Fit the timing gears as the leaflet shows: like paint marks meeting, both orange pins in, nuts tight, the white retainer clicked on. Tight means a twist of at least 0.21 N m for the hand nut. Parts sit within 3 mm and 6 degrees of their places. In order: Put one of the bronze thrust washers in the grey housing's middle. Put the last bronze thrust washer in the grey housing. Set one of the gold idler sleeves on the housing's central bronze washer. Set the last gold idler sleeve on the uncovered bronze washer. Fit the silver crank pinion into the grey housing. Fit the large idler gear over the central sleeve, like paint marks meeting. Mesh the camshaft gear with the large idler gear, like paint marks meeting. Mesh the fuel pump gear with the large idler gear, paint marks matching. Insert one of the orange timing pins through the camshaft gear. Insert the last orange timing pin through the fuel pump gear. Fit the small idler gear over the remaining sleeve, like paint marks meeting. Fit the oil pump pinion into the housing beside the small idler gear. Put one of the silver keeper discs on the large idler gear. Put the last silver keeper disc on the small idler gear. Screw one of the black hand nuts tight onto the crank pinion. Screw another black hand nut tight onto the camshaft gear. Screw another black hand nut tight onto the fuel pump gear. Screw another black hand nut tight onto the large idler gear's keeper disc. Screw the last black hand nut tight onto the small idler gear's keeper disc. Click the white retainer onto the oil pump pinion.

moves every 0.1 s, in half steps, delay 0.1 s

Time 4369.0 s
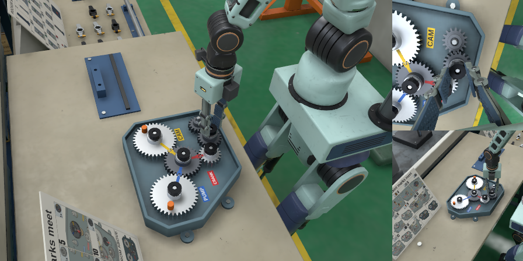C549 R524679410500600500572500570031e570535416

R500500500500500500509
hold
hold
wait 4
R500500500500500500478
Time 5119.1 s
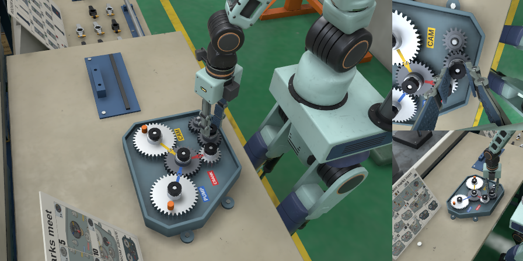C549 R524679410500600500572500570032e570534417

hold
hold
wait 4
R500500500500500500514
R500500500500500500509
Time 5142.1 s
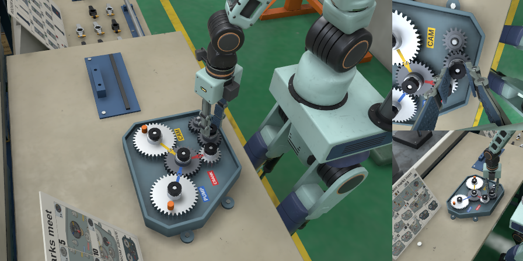C549 R524679410500600500572500570032e570534417

hold
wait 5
R500500500500500500514
R500500500500500500509
hold
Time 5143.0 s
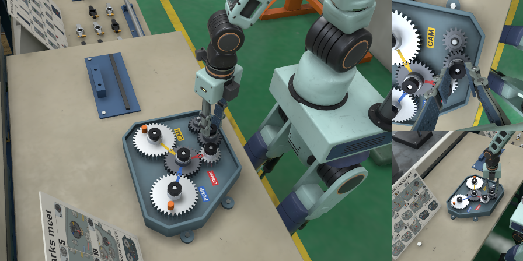C549 R524679410500600500572500570032e570534417

hold
hold
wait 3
R500500500500500500478
hold
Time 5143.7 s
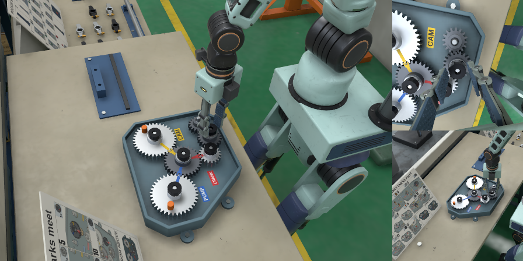C549 R524679410500600500572500570040e570534417

hold
hold
hold
hold
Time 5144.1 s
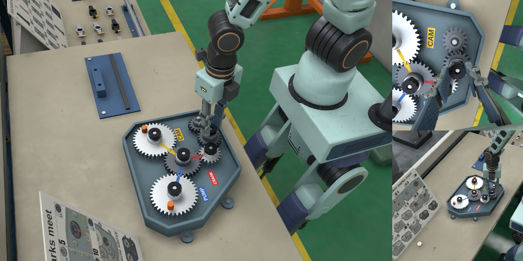C549 R524679410500600500572500570031e570534417

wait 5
R500500500500500500515
R500500500500500500509
hold
hold
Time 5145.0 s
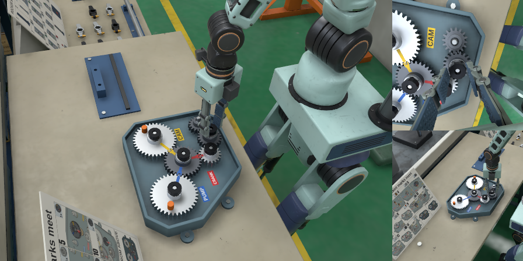C549 R524679410500600500572500570041e570534417

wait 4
R500500500500500500478
hold
hold
hold
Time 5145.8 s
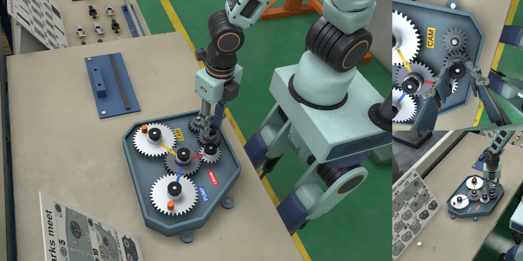C549 R524679410500600500572500570032e570534417

hold
hold
hold
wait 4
R500500500500500500515
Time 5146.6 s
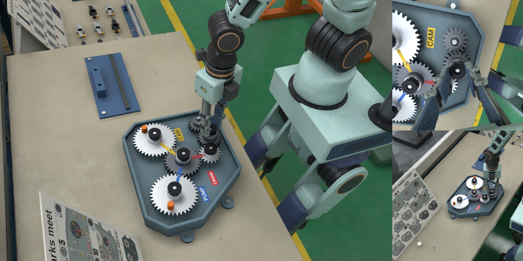C549 R524679410500600500572500570031e570534417

R500500500500500500509
hold
hold
hold
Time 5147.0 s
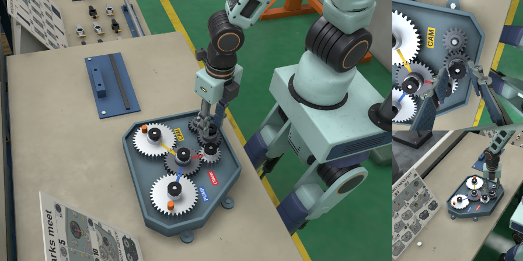C549 R524679410500600500572500570041e570534417

hold
hold
hold
R500500500500500500478
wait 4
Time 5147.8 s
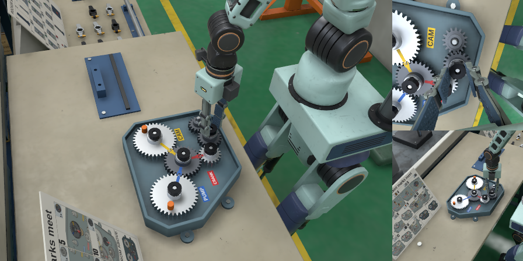C549 R524679410500600500572500570032e570534417

hold
hold
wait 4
R500500500500500500514
R500500500500500500509
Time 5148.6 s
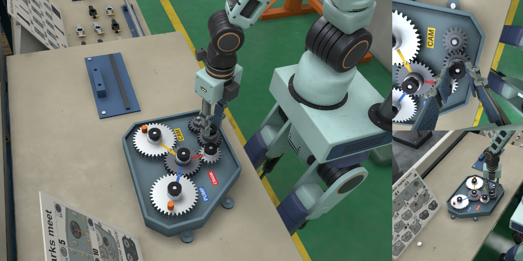C549 R524679410500600500572500570031e570534417

hold
hold
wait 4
R500500500500500500478
hold
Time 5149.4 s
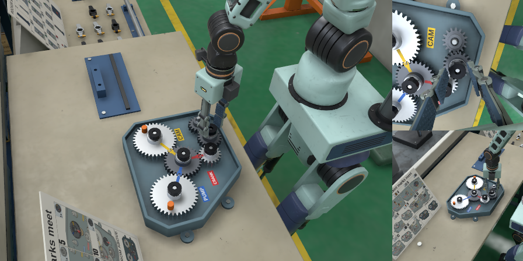C549 R524679410500600500572500570041e570534417

hold
hold
hold
hold
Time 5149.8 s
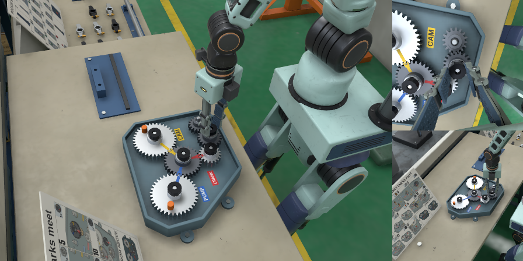C549 R524679410500600500572500570032e570534417

hold
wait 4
R500500500500500500515
R500500500500500500509
hold
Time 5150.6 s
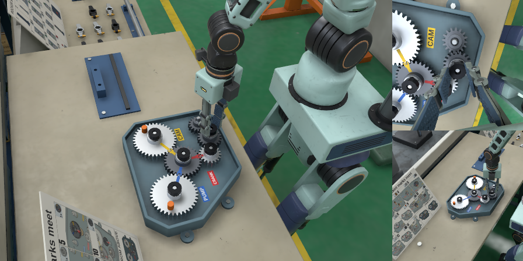C549 R524679410500600500572500570032e570534417

hold
hold
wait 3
R500500500500500500478
hold
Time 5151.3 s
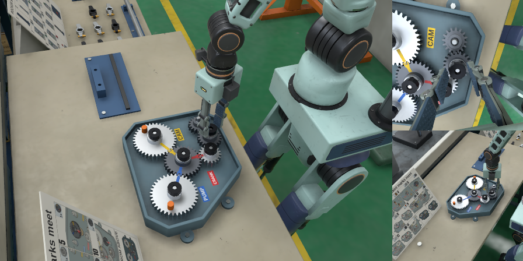C549 R524679410500600500572500570041e570534417

hold
hold
hold
hold
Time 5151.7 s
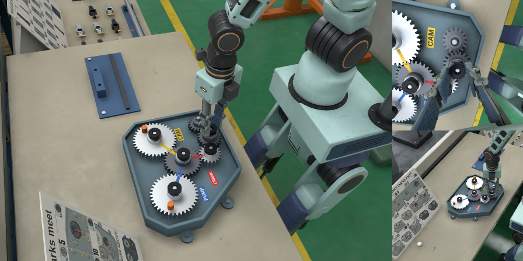C549 R524679410500600500572500570032e570534417

hold
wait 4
R500500500500500500515
R500500500500500500509
hold
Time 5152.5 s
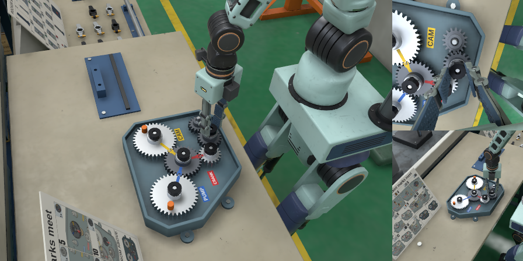C549 R524679410500600500572500570035e570534417

hold
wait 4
R500500500500500500478
hold
hold
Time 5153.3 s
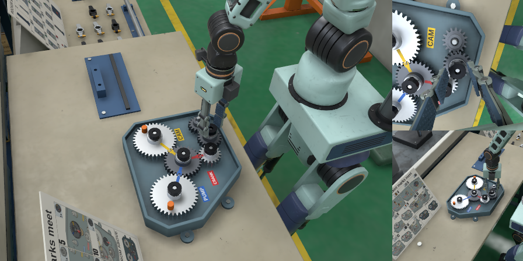C549 R524679410500600500572500570039e570534417

hold
hold
hold
hold
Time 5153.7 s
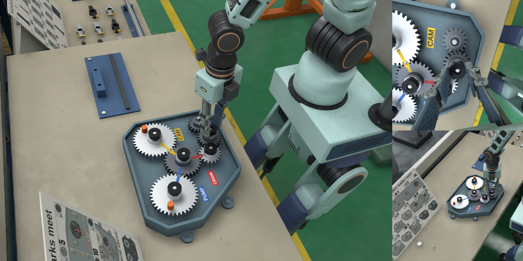C549 R524679410500600500572500570031e570534417

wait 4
R500500500500500500515
R500500500500500500509
hold
hold
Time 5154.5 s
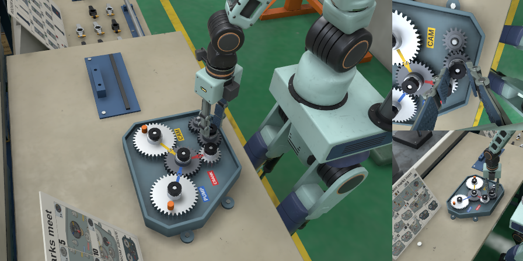C549 R524679410500600500572500570039e570534417

hold
hold
hold
hold
R500500500500500500478
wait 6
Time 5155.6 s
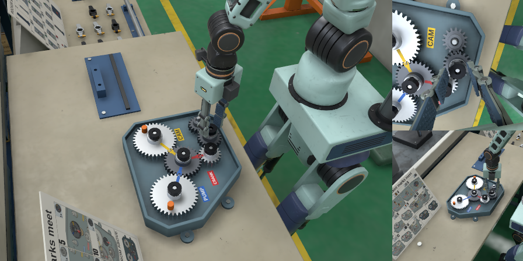C549 R524679410500600500572500570037e570534417

hold
hold
hold
hold
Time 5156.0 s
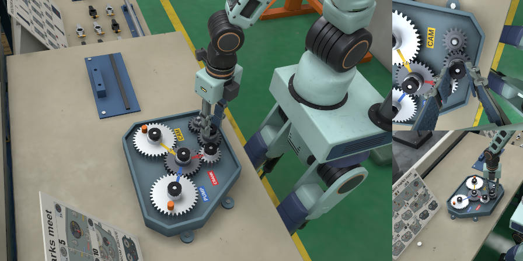C549 R524679410500600500572500570031e570534417

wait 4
R500500500500500500514
R500500500500500500509
hold
hold
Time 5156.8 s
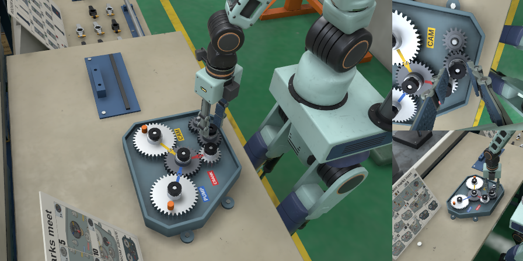C549 R524679410500600500572500570041e570534417

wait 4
R500500500500500500478
hold
hold
hold
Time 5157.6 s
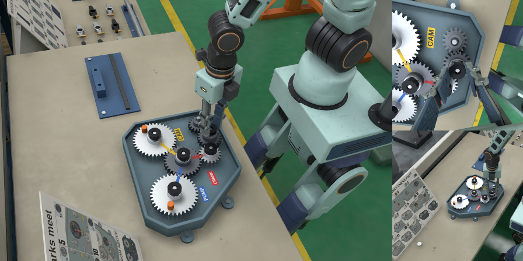C549 R524679410500600500572500570032e570534417

hold
hold
hold
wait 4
R500500500500500500515
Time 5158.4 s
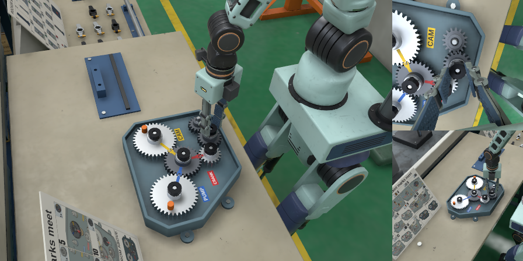C549 R524679410500600500572500570031e570534417

R500500500500500500509
hold
hold
hold
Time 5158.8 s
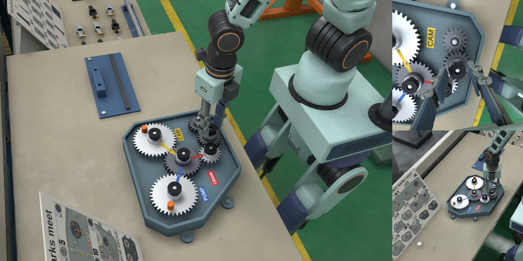C549 R524679410500600500572500570041e570534417

hold
hold
hold
R500500500500500500478
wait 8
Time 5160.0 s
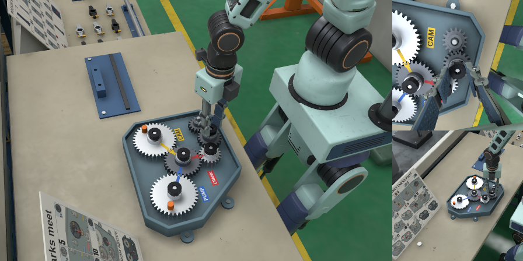C549 R524679410500600500572500570032e570534417

hold
hold
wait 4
R500500500500500500515
R500500500500500500509
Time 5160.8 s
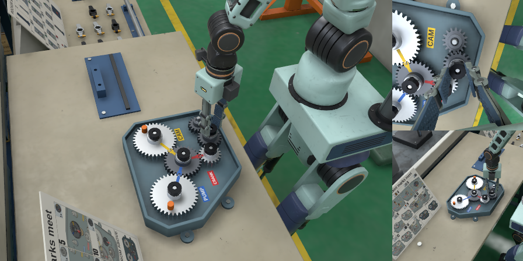C549 R524679410500600500572500570031e570534417

hold
hold
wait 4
R500500500500500500478
hold
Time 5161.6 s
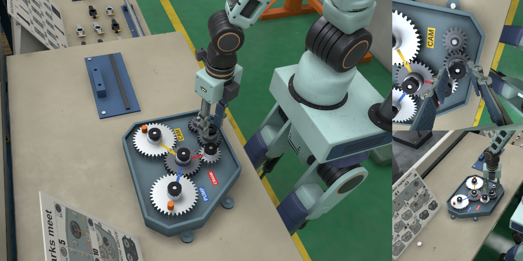C549 R524679410500600500572500570041e570534417

hold
hold
hold
hold
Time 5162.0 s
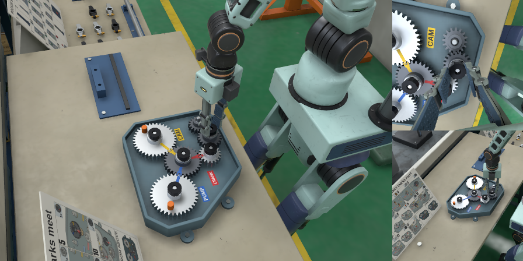C549 R524679410500600500572500570032e570534417

hold
hold
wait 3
R500500500500500500514
R500500500500500500509
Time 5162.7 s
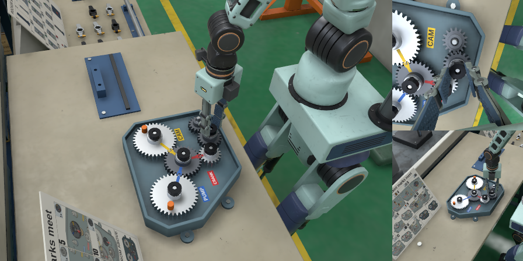C549 R524679410500600500572500570031e570534417

hold
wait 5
R500500500500500500478
hold
hold
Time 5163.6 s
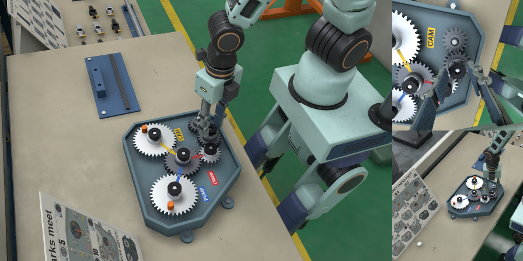C549 R524679410500600500572500570040e570534417

hold
hold
hold
hold
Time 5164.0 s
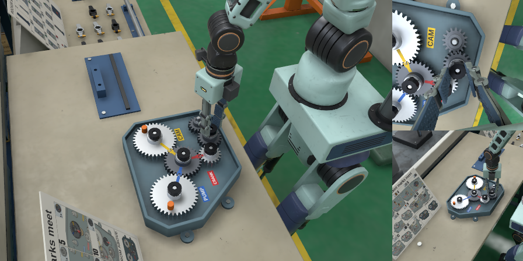C549 R524679410500600500572500570031e570534417

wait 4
R500500500500500500515
R500500500500500500509
hold
hold
